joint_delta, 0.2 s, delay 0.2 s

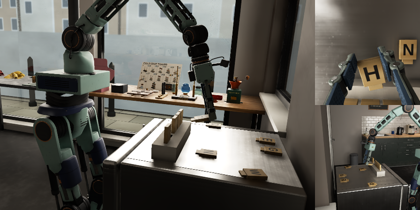R joints 0 42 -16 94 30 34 131, 629 -87 972, 27 6 -96, 26 -96 1, 44. Torso joints 438. Base. Camera 700 -1046 1205, -27 94 -22, 96 28 4

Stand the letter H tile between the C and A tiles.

R804386752677741382046491 B500500500
